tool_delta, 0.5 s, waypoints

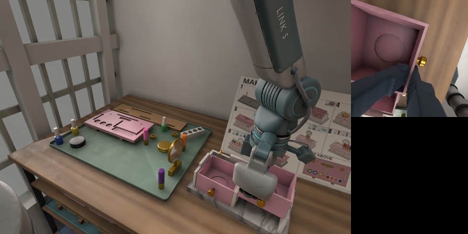R 195 369 315, 0 100 1, -56 0 -83, 3. Base. Camera 483, 2 49 87, 100 -4 0

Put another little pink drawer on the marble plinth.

R501498551500500500497 B500500500
